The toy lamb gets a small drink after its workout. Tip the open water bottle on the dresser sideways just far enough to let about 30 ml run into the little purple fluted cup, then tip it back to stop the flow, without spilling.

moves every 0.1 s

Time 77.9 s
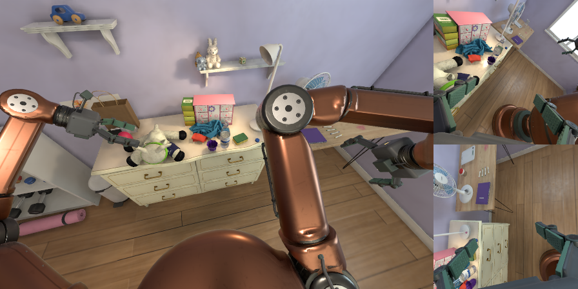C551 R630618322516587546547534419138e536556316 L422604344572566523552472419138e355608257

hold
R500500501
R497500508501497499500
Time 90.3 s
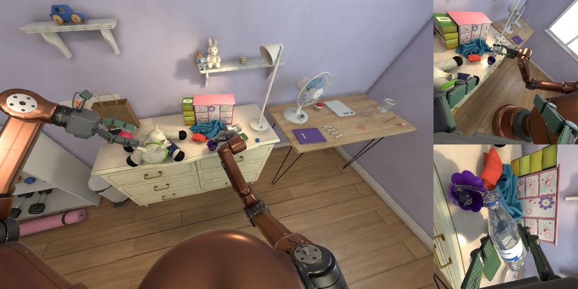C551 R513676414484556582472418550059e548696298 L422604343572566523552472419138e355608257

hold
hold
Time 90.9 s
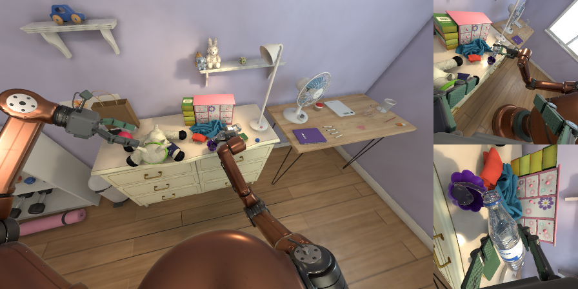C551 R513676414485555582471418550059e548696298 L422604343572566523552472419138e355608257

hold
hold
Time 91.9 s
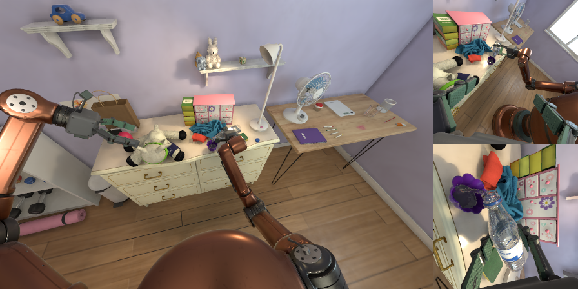C551 R513676414483557581474418552059e548696298 L422604343572566523552472419138e355608257

R497491497489500516500
R498484498488500518500
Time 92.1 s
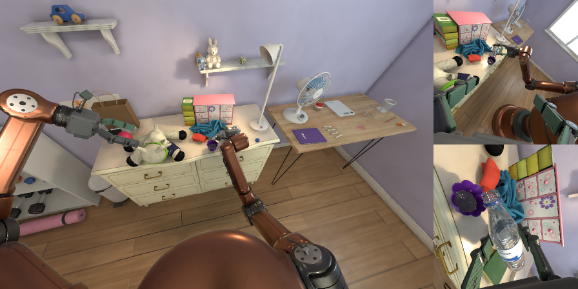C551 R512675413477560576483420558059e546695299 L422604343572566523552472419138e355608257

R499480498487500520500
R499479498488501521500e490483517
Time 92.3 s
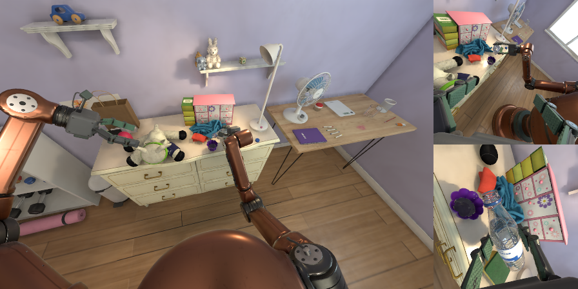C551 R512673413470563572491423563059e544693301 L422604343572566523552472419138e355608257

R499479497488501521500
R499479496489502522500
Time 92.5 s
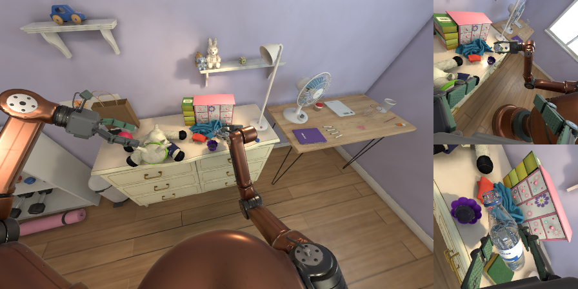C551 R512671413465563569498426567059e542690304 L422604343572566523552472419138e355608257

R500480496490503522500
R500482496491504522500
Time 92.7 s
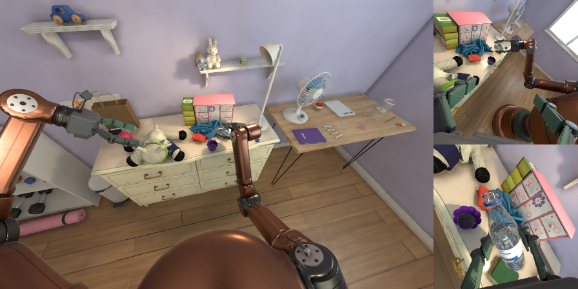C551 R512667412457562565510432572059e540688306 L422605344572566523552472419138e355608257

R501483496491504522500
R500485496491505522500
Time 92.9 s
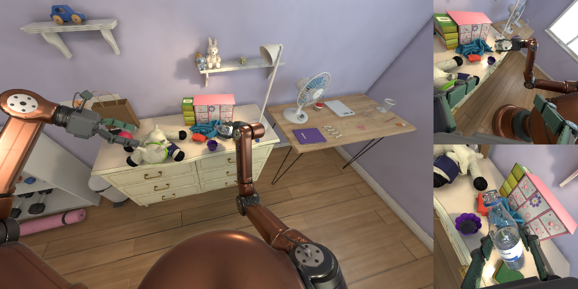C551 R512665412451560563520437575059e538687306 L422605344572566523552472419138e355608257

R500486495490505522500
R500488496490506522500
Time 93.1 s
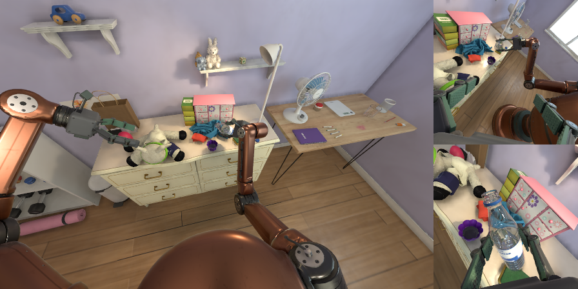C551 R512663411445557561529444578059e536686307 L422605344572566523552472419138e355608257

R501490495490506522500
R501492496490506522500
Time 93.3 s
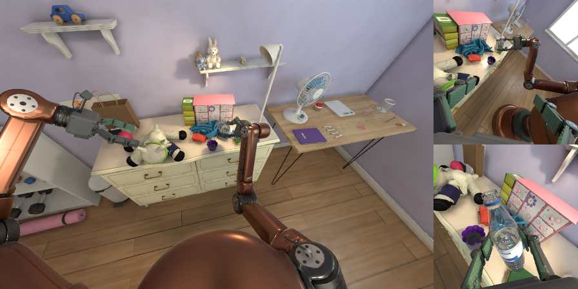C551 R512661411441554560538453580059e534685307 L422605344572566523552472419138e355608257

R501493496489506522500
R500496496489506521500
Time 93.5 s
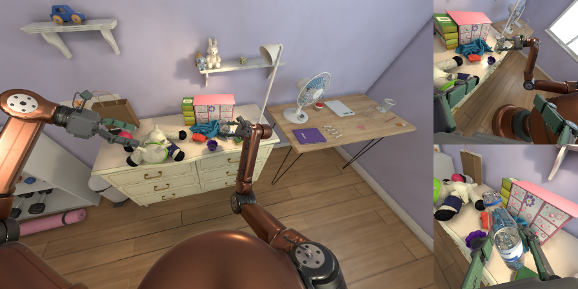C551 R512660410436550559545462581059e531684307 L422605344572566523552472419138e355608257

R500500496488506521500
R500507496488505521500
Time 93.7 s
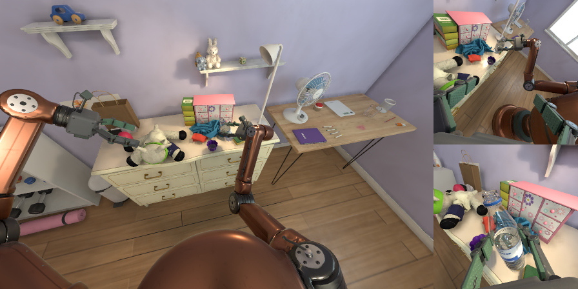C551 R512661410433546558551473581059e529684306 L422605344572566523552472419138e355608257

R501512497487504520500
R500519498488503518500
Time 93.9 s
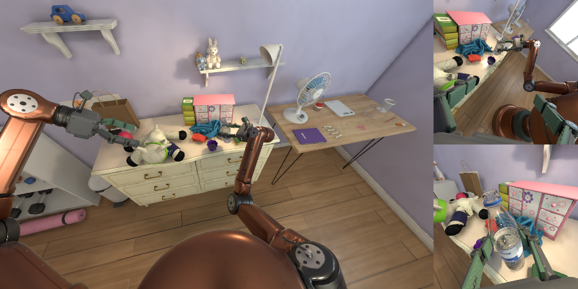C551 R512663409429542556555484582059e527684305 L422605344572566523552472419138e355608257

R500523498489502516500
R500524499492501512500
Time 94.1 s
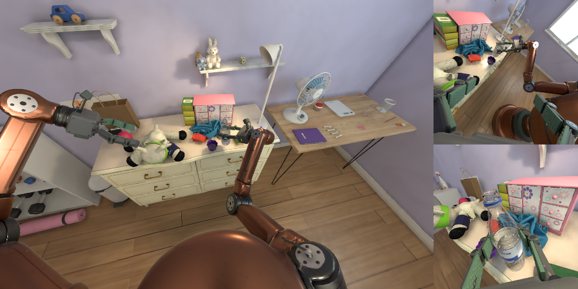C551 R512666409426540555557494582059e526684304 L422605344572566523552472419138e355608257

R500522499495501508500
R501517499
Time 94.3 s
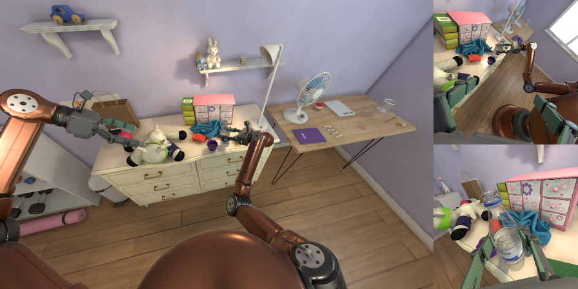C551 R512670409425538554558498582059e526685303 L422605344572566523552472419138e355608257

R501512499
R501506499499500501500
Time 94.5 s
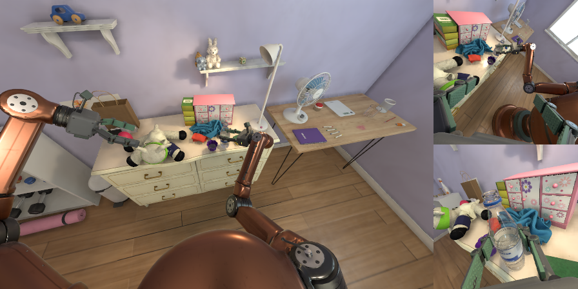C551 R512672409425537554558499582059e526686302 L422605344572566523552472419138e355608257

hold
hold
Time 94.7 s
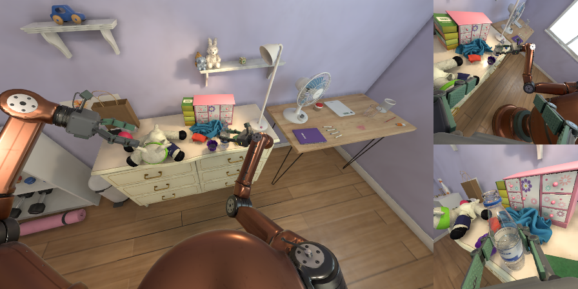C551 R512672409424537554558500582059e526686302 L422605344572566523552472419138e355608257

hold
R500500500500500500540
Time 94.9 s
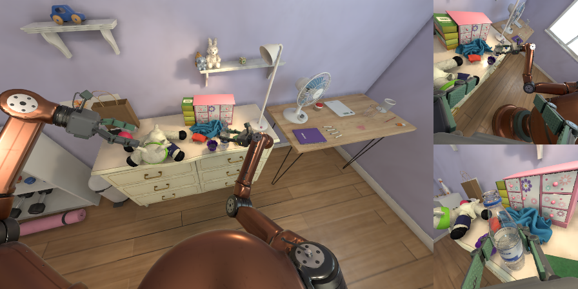C551 R512672409424537553558500582059e526686302 L422605344572566523552472419138e355608257

R500500500500500500540
R500500500500500500540
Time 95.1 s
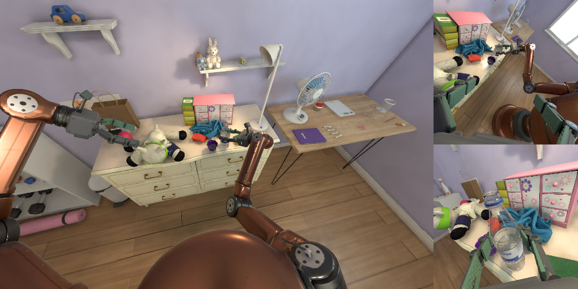C551 R512672409424537553558500582067e526686302 L422605344572566523552472419138e355608257

R500500499500500500539
hold
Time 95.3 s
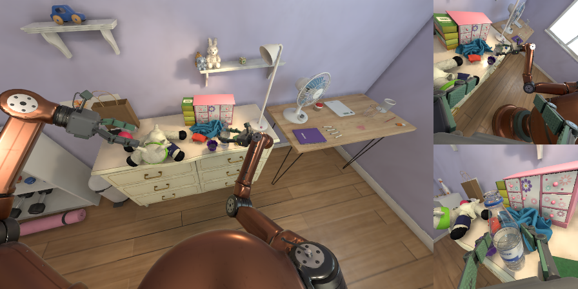C551 R512672409424537553558500582083e526686302 L422605344572566523552472419138e355608257

hold
hold
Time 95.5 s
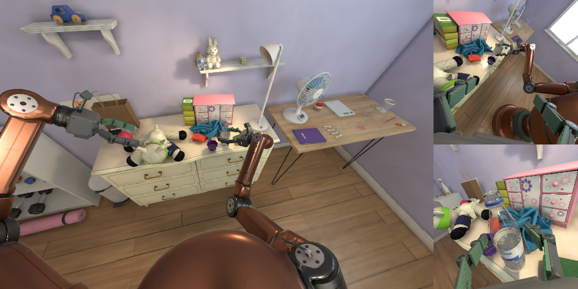C551 R512672409424537553558500582101e526686302 L422605344572566523552472419138e355608257

hold
R501499499
